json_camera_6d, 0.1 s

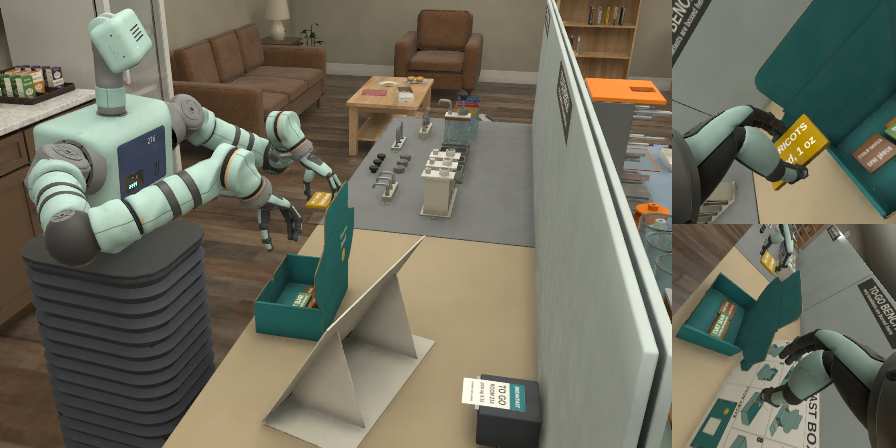R -109 32 1292, 13 94 32, 66 -32 68, 48, tips 13 10 105, 18 70 105, 4 70 105. L -38 -66 1656, 1 91 42, -97 -9 24, 50, tips 13 -8 105, 18 -70 105, 4 -71 105. Base. Camera 878, -1 -91 -41
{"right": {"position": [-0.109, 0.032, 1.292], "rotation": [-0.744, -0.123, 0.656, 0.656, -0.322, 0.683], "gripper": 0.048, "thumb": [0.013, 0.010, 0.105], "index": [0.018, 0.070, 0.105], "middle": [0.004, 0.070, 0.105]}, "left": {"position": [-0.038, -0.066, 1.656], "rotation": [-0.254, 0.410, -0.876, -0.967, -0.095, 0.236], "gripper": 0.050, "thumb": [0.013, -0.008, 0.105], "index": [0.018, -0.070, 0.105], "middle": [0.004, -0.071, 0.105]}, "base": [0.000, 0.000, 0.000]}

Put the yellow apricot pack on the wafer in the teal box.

{"right": {"position": [-0.094, 0.039, 1.310], "rotation": [-0.891, 0.042, 0.451, 0.403, -0.384, 0.831], "gripper": 0.048, "thumb": [0.013, 0.009, 0.105], "index": [0.018, 0.070, 0.104], "middle": [0.004, 0.070, 0.105]}, "left": {"position": [-0.049, -0.010, 1.648], "rotation": [-0.255, 0.407, -0.877, -0.967, -0.100, 0.235], "gripper": 0.035, "thumb": [0.014, -0.027, 0.102], "index": [0.018, -0.059, 0.104], "middle": [0.004, -0.064, 0.104]}, "base": [0.000, 0.000, 0.000]}
